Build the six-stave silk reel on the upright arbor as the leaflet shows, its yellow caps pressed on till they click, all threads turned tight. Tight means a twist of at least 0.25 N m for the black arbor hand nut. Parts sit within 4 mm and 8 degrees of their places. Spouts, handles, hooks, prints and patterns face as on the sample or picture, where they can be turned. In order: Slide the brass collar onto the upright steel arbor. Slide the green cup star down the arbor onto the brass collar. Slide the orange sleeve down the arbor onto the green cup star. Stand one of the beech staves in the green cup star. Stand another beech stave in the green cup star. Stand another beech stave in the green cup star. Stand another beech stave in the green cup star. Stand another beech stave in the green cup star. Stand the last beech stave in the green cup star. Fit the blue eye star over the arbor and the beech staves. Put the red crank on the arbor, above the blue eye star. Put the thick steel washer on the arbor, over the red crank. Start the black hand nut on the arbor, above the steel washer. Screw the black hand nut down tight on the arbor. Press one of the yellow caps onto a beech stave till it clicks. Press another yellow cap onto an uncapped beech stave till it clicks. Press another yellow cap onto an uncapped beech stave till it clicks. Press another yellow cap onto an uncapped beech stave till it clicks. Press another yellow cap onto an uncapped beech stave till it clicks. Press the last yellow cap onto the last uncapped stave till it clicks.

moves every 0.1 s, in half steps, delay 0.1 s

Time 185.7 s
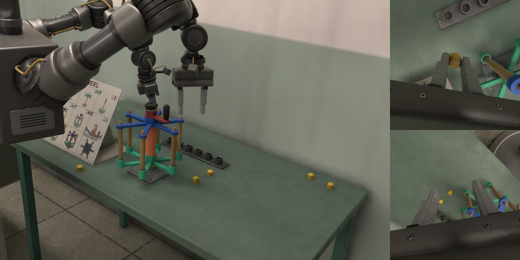C523 R503608534502600491402500479054e482526483 L469645633521598505526500403021e414560669

L452436422500526500500
L450442420500526500500e495448470
L448446416500528502500e492432460
L446450415500526502500e492432456
L450460422500526500500e494448460
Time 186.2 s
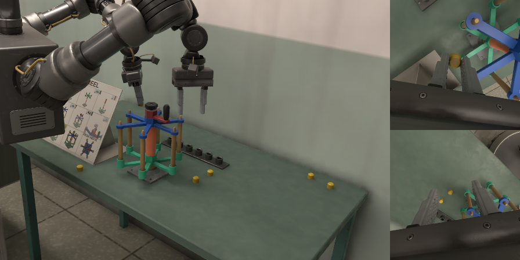C523 R503608535502600491402500479054e482526483 L457630614521598501504501400021e412544662

L461484438498520500500
L476506461498514502500
L489514481
L496508494
hold
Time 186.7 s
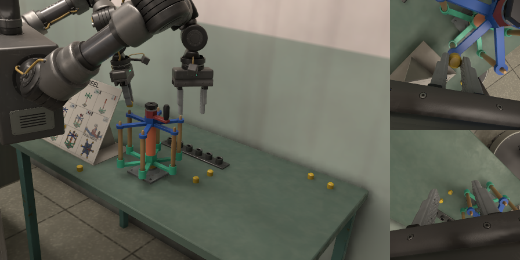C523 R503608535502600491402500479054e482526483 L450628603520598498492500400021e412539656

hold
L498510500
L498520500
L498528500
L498528500
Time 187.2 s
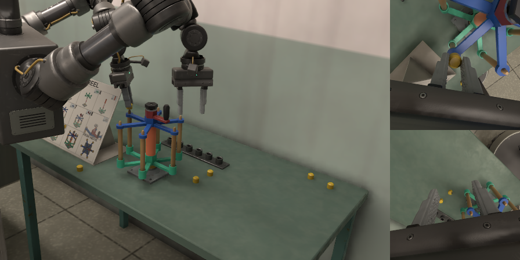C523 R503608534502600491402500479054e482526483 L450630602520598498492500400021e413540656

L498530500
L498528500
L500528500
L498536500
L500536500500500502500
